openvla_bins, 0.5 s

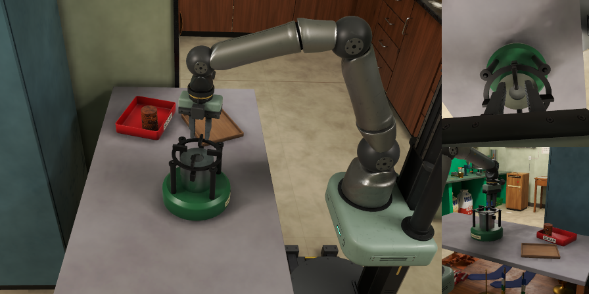R -58 -37 1259, -5 79 61, 98 14 -11, 31. Base. Camera 1753, 5 -79 -61

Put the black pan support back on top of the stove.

125 101 65 128 128 129 255 128 128 128
